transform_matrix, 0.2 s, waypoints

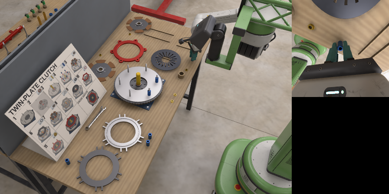R 615 -273 30, 0 0 -100, 65 -76 0, 20. Base. Camera 350 1010 1250, 26 -56 -79, -91 -42 0
matrix: 0.764 0.645 0.002 0.615 0.645 -0.764 -0.001 -0.273 0.000 0.002 -1.000 0.030; gripper: 0.020
base: 0.000 0.000 0.000

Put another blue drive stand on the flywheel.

matrix: 0.764 0.645 0.003 0.615 0.645 -0.764 -0.002 -0.273 0.001 0.003 -1.000 0.030; gripper: 0.000
